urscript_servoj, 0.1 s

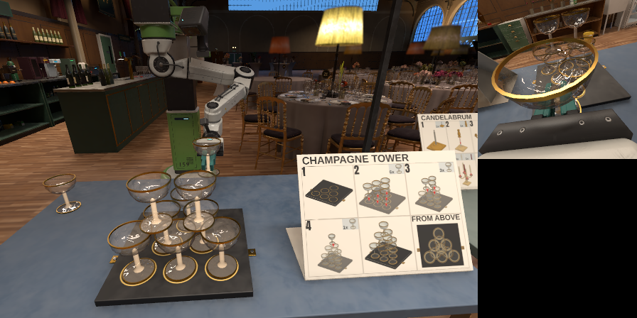R joints -100 82 116 127 10 -28 94, 770 214 167, 94 -5 -34, -5 -100 0, 16. Torso joints 413. Base. Camera 1490 280 487, -92 5 -38, 6 100 -1
servoj([-1.7475, 1.4312, 2.0321, 2.2177, 0.1749, -0.4860, 1.6437])
rq_move(213)
set_torso([0.413])
set_base([0.000, 0.000, 0.0000])

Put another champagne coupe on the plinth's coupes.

servoj([-1.5976, 1.4670, 1.9568, 2.2008, 0.0637, -0.6151, 1.6378])
rq_move(254)
